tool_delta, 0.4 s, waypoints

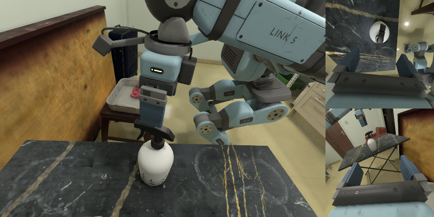R 40 258 820, -27 0 -96, -96 12 27, 94. L 14 175 235, 0 100 0, 28 0 96, 94. Camera 1171, 6 63 77, 99 -10 0

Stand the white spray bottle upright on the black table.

R500500500 L500500470500500500501
